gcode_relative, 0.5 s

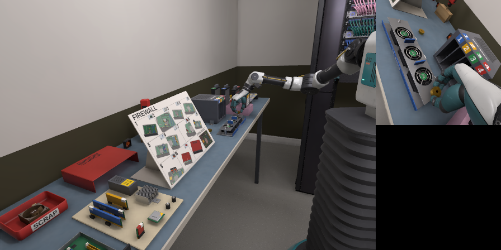R 482 -539 61, 0 0 -100, 95 30 0, 19, tips 15 30 124, 24 64 125, 7 64 126, -10 43 56, -22 42 51. Base. Camera 563 854 479, 17 -92 -34, -99 -16 -6

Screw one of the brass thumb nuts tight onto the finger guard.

G91 G1 X0.1 Y0.1 Z-5.1 A0.0 B0.0 C0.0 S3.7
